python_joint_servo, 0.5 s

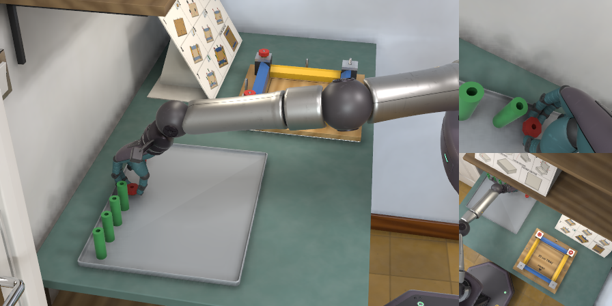R joints -27 90 -65 33 55 42 23, 826 116 825, -1 0 -100, 95 -32 -1, 23, tips 16 29 124, 24 68 125, 6 66 125, -10 41 63, -21 40 57. Torso joints 699. Base. Camera 411 1270 1755, 14 -81 -57, -99 -17 0
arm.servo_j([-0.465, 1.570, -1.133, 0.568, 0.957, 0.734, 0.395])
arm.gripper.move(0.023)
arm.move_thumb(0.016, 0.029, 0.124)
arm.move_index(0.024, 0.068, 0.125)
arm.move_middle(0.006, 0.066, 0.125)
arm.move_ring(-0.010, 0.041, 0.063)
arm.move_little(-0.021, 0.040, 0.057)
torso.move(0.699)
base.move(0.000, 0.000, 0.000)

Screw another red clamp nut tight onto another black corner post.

arm.servo_j([-0.528, 1.314, -1.066, 0.853, 0.999, 0.743, 0.071])
arm.gripper.move(0.008)
arm.move_thumb(0.017, 0.050, 0.117)
arm.move_index(0.023, 0.056, 0.122)
arm.move_middle(0.005, 0.055, 0.120)
arm.move_ring(-0.010, 0.041, 0.058)
arm.move_little(-0.021, 0.041, 0.053)
